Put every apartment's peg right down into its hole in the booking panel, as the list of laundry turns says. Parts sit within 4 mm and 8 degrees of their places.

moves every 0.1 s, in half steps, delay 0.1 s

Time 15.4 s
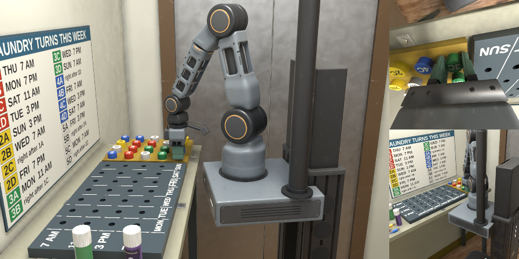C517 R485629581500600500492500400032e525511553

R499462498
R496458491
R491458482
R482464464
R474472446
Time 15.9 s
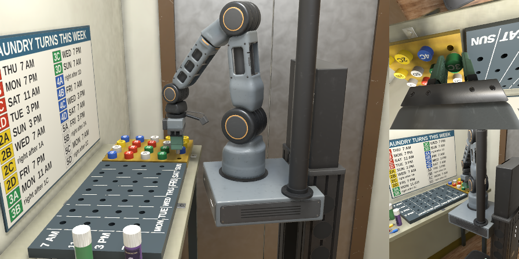C517 R483619578500600501492501400032e534509547

R468484424
R464496409498500501500
R464500402
R465500400
R470500400
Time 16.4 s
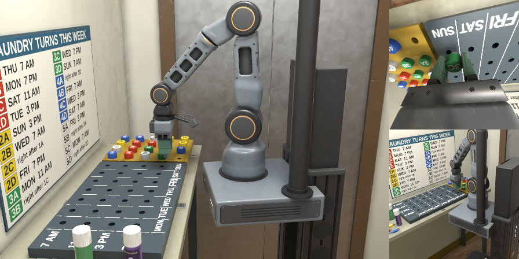C517 R474616555500600501492501400032e536509545

R473502397
R477502397
R480502398
R483500397
R485502396
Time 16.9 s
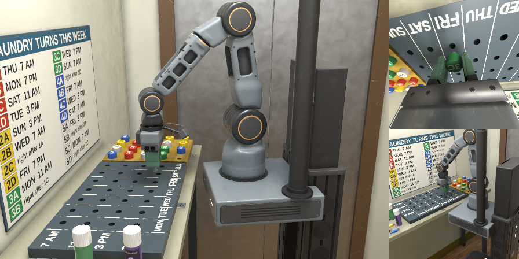C517 R468616527500600501492501400032e530510542

R489504401497502499500
R494506408
R496510424
R498512441
R498514462
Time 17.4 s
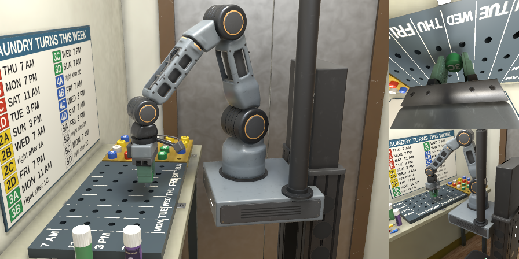C517 R465617505500600501492501400032e521511535

R500514478
R501508491
hold
hold
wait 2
R499510503
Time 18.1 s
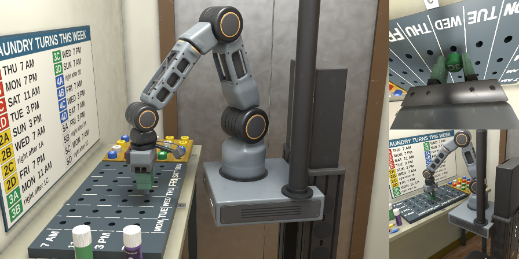C517 R465620499500600500491500400032e518513532

R499522503
R499526503
R500526500
R500522500
R500520500
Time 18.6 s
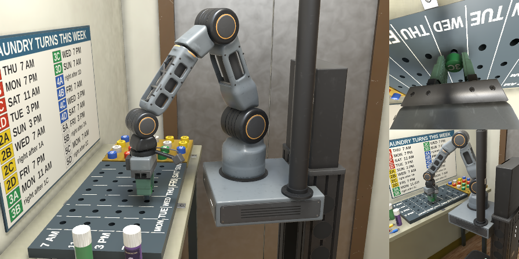C517 R465624500500600500491500400032e515514530

R500518500
R500520500
R500524500
R500526500
R500516500
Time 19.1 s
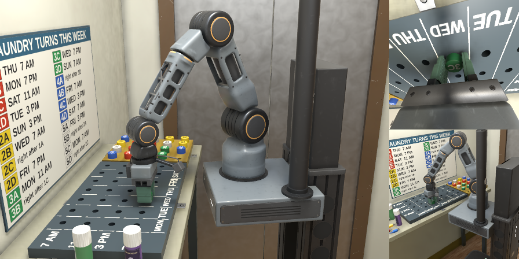C517 R465630500500600500491500400032e511516528

hold
hold
R500508500500500500510
R500504500500500500513
R500502500
hold
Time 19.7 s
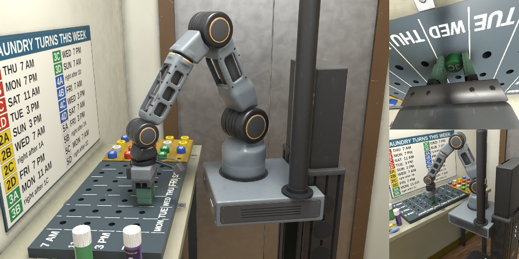C517 R465631500500600500492500400037e511516528

hold
R500496500
R500486500
R500474500
R500464504
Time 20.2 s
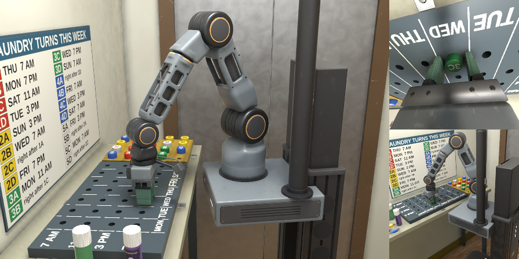C517 R465630500500600500492500400045e512515528

R501460513
R504464533
R507474555
R509486583
R509496601
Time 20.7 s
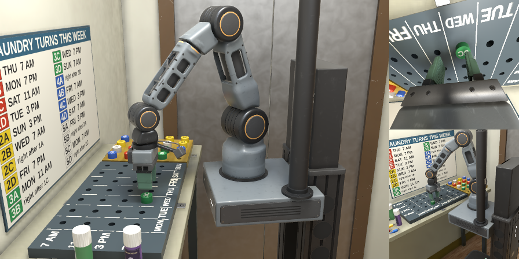C517 R466621507500600500492500400045e520512535

R514500608
R517500609
R517500609
R519502610
R521502610
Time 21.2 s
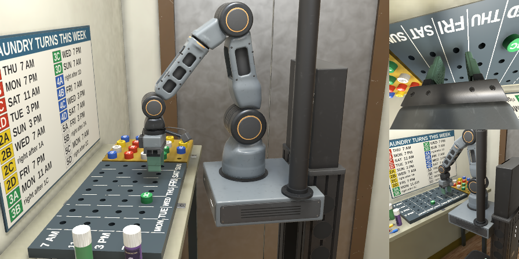C517 R470620535500600499491499400045e529510543

R523500609
R524500611
R525500608
R527500608
R529502609
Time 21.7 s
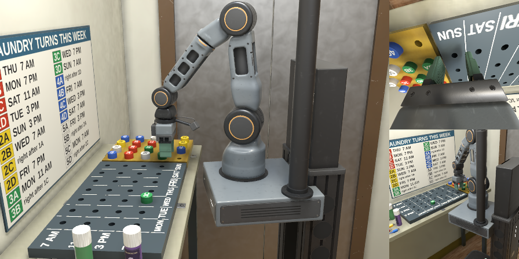C517 R477620565500600499491499400045e532509546

R529504602
R527504592
R523506577
R519510559
R511512539
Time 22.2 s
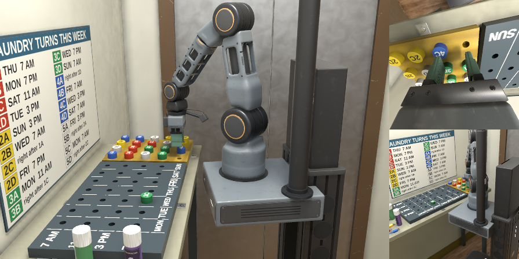C517 R484621590500600499491499400045e529510552

R506512521
R502508510
hold
hold
hold
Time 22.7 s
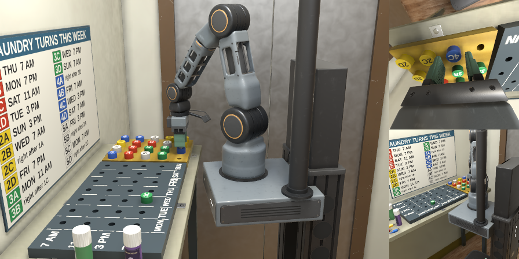C517 R486623596500600500492500400045e526511556

hold
R501512502
R501524502
R498530501
R498528501501500502478
R500520500
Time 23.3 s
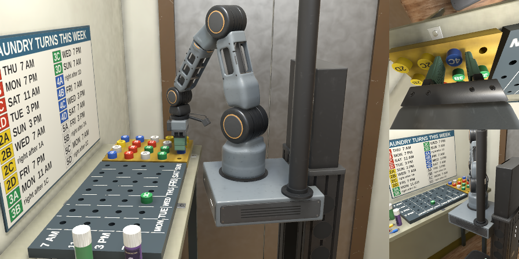C517 R486628596500600500492500400045e524512558

R502512499500500500500
hold
R500502500
R500500500500500500490
R500500500500500500490
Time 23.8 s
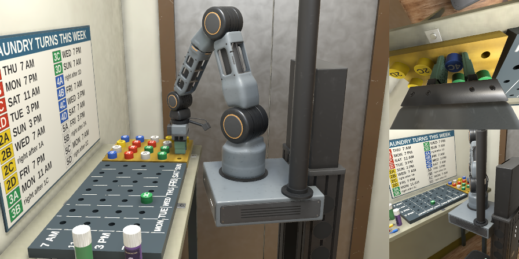C517 R486631596500600500492500400032e522513560

R500500500500500500490
R500492500
R500482500
R500470500
R499462498
R497458493
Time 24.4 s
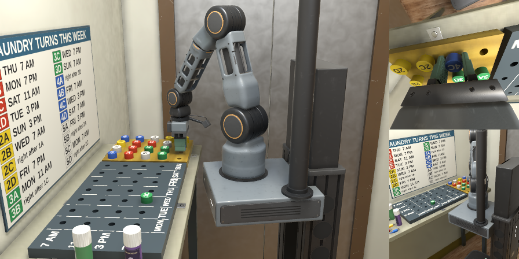C517 R486627596500600500492500400032e524512558

R493460481
R486464465
R480472448
R472484429
R467496414
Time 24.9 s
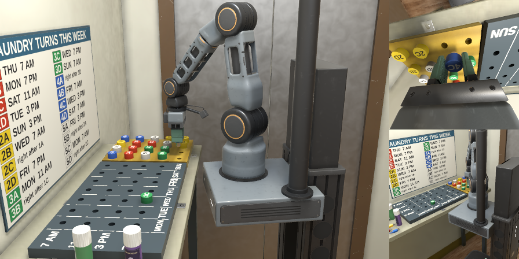C517 R483617588500600500492500400032e532510549

R464500407
R465500404
R466500406
R464502407
R463502405
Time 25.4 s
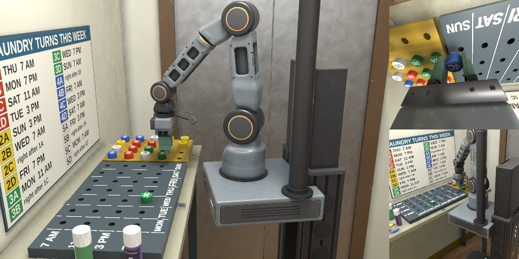C517 R474616564500600501492501400032e534509545

R463500405
R465500404
R463502405
R464502407
R464500407
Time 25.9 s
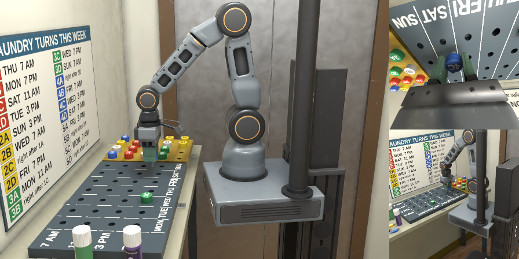C517 R464616538500600501492501400032e527510543

R466500406
R464502407
R466504412
R468506418
R474510433
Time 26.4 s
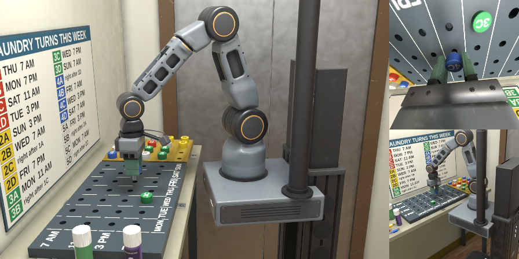C517 R454616513500600501492501400032e516513536

R480512450
R487512466
R491512482
R495508493
hold
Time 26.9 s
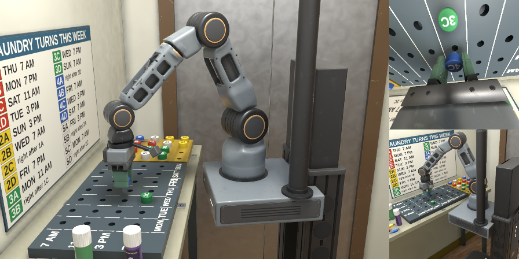C517 R450619501500600500492500400032e509516530

R500500500
hold
hold
R500510500
R500520500
R500526500
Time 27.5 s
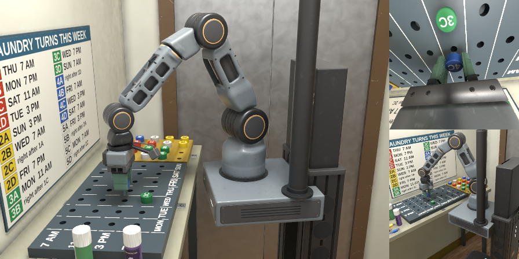C517 R449621501500600500492500400032e508517529

R500524500
R500522500
R500520500
R500518500
R500520500
